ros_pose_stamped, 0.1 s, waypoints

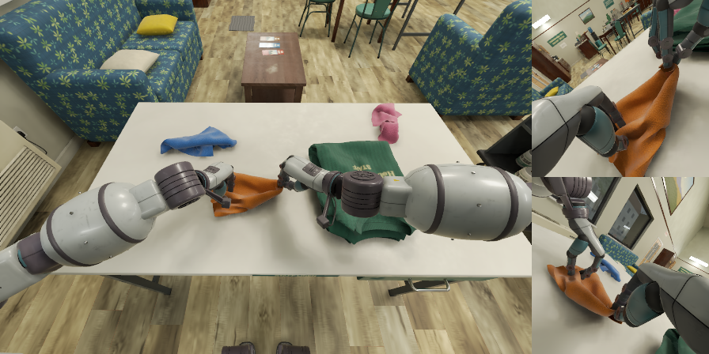R 559 -61 869, 30 28 -91, 68 61 41, 0, tips 20 49 154, 31 63 155, 6 62 153. L 548 131 822, 2 -1 -100, -97 25 -2, 15, tips 22 -40 153, 29 -76 155, 6 -75 154. Base. Head 0 55. Camera 192 0 1422, 57 0 -82, 0 -100 0
right_pose: {position: {x: 0.5593, y: -0.0609, z: 0.8692}, orientation: {x: 0.399, y: 0.892, z: 0.195, w: 0.083}}
right_gripper: {position: 0.0000}
right_thumb: {thumb_x: 0.0201, thumb_y: 0.0490, thumb_z: 0.1536}
right_index: {index_x: 0.0315, index_y: 0.0628, index_z: 0.1550}
right_middle: {middle_x: 0.0064, middle_y: 0.0620, middle_z: 0.1534}
left_pose: {position: {x: 0.5482, y: 0.1310, z: 0.8221}, orientation: {x: -0.612, y: 0.791, z: -0.010, w: 0.007}}
left_gripper: {position: 0.0153}
left_thumb: {thumb_x: 0.0216, thumb_y: -0.0399, thumb_z: 0.1533}
left_index: {index_x: 0.0295, index_y: -0.0764, index_z: 0.1550}
left_middle: {middle_x: 0.0056, middle_y: -0.0747, middle_z: 0.1543}
base: {forward: 0.0000, left: 0.0000, turn_left: 0.000}
head: {pan: -0.001, tilt: 0.961}

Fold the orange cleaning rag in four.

right_pose: {position: {x: 0.5597, y: -0.0610, z: 0.8689}, orientation: {x: 0.400, y: 0.892, z: 0.195, w: 0.083}}
right_thumb: {thumb_x: 0.0235, thumb_y: 0.0674, thumb_z: 0.1473}
right_index: {index_x: 0.0293, index_y: 0.0492, index_z: 0.1494}
right_middle: {middle_x: 0.0056, middle_y: 0.0590, middle_z: 0.1517}
left_pose: {position: {x: 0.5453, y: 0.1311, z: 0.8202}, orientation: {x: -0.611, y: 0.791, z: -0.010, w: 0.006}}
left_gripper: {position: 0.0070}
left_thumb: {thumb_x: 0.0216, thumb_y: -0.0439, thumb_z: 0.1533}
left_index: {index_x: 0.0295, index_y: -0.0704, index_z: 0.1550}
left_middle: {middle_x: 0.0056, middle_y: -0.0697, middle_z: 0.1543}
base: {forward: 0.0003, left: 0.0004, turn_left: 0.000}
head: {pan: -0.001, tilt: 0.959}
